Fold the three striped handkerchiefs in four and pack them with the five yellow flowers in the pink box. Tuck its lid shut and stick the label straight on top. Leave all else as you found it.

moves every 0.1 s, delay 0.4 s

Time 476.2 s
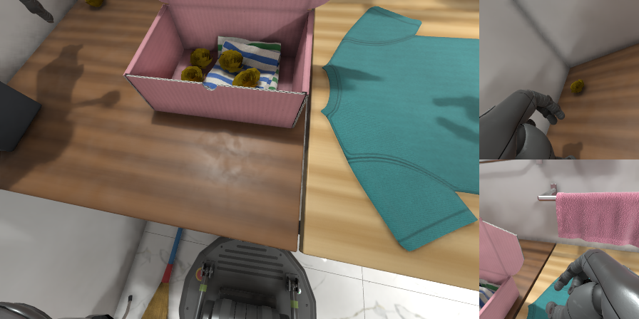C570 R564523307436574519520492598008t515530624i515564625m507544574r490540566l478539559e632535223 L405538348491598519539521410053t515487625i524419626m507419626r490460566l479461560e372517255 E508542

hold
hold
L500499500
L499499504t500505500i500495500m500495500
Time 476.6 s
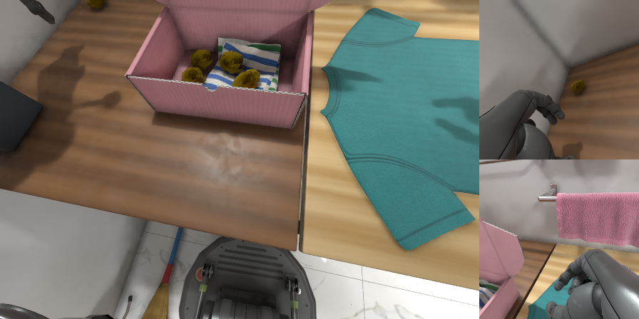C569 R564523307436574519520491598008t515530624i515564625m507544574r490540566l478539559e632535223 L405539348492598519539521410053t515487625i524419626m507419626r490460566l479461560e373512253 E508542

L498500511
L497500519501501500500e507502514
L496500525501502500500e508505518
L495499528501502500500e509508521
L494498530501502500500e511508523
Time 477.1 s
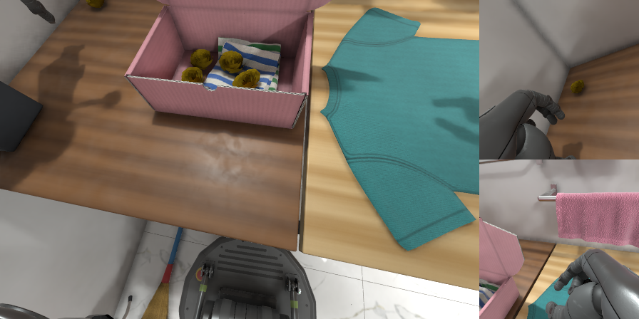C569 R564523307436574519520492598008t515530624i515564625m507544574r490540566l478539559e632535223 L405539349492598519539521410055t515488625i524418626m507418626r490460566l479461560e373512253 E508542

L495499531501502501500e512510523
L494500531501502501500e514508524
L495500530501502500500e515502520
L495500527501502500500e515500518
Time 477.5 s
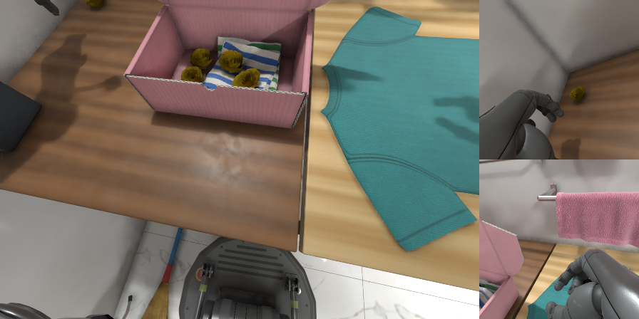C569 R564523307436574519520492598008t515530624i515564625m507544574r490540566l478539559e632535223 L403539358492598519537521410063t514492625i524414626m507414626r490460566l479461560e376513259 E508542

Re499503504 L496499522
L497499516502501501500
L499499508
L500498503
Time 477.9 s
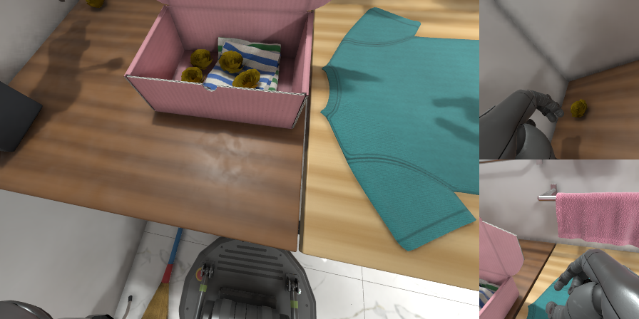C569 R564523307436574519520492598008t515530624i515564625m507544574r490540566l478539559e632535223 L401540371492598520535521409063t514492625i524414626m507414626r490460566l479461560e381515267 E508542

hold
hold
hold
hold
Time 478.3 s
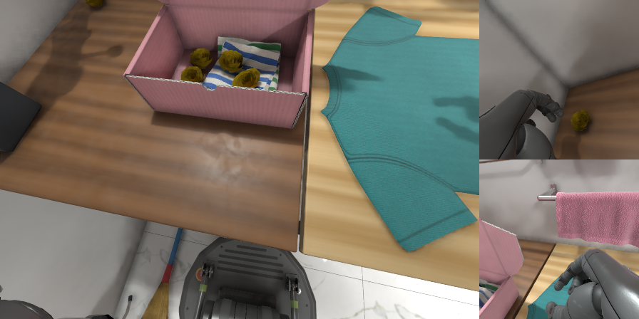C570 R564523307436574519520492598008t515530624i515564625m507544574r490540566l478539559e632536223 L400540378492597521533523408063t514492625i524414626m507414626r490460566l479461560e385515271 E508542

L499501503499500499500
L497503507
L496507513499501499500
L495510518499501500500
L495511521498501500500
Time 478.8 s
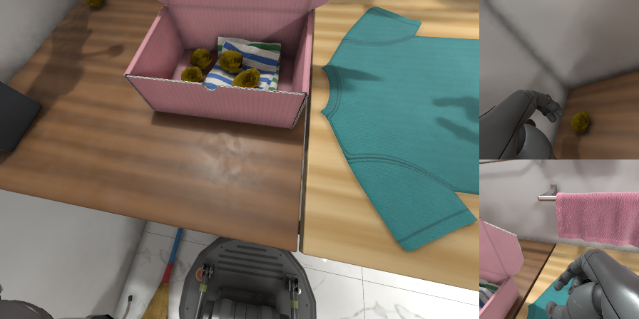C569 R564523307436574519520492598008t515530624i515564625m507544574r490540566l478539559e632536223 L400540378492597522533523409063t514492625i524414626m507414626r490460566l479461560e385515272 E508542

L495511522498501499500
L494511521498501499500
L494511520
L495508516499501500500
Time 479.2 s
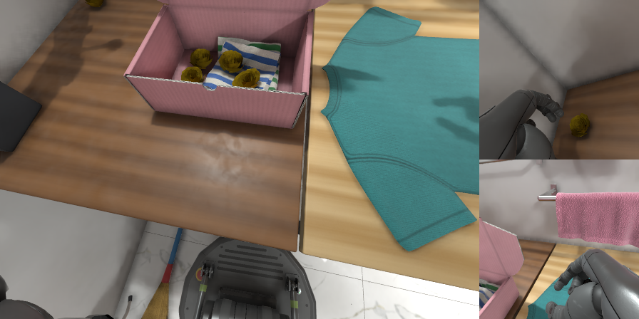C569 R564523307436574519520492598008t515530624i515564625m507544574r490540566l478539559e632536223 L399543383493598520533521408063t514492625i524414626m507414626r490460566l479461560e389516276 E508542

L497505512
hold
L500500501
hold
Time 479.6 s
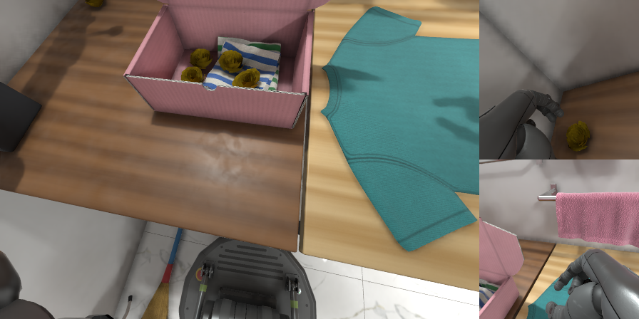C569 R564523307436574519520492598008t515530624i515564625m507544574r490540566l478539559e632536223 L397548392495598517532518407063t515492625i524414626m507414626r490460566l479461560e398519283 E508542

hold
hold
hold
L500499498
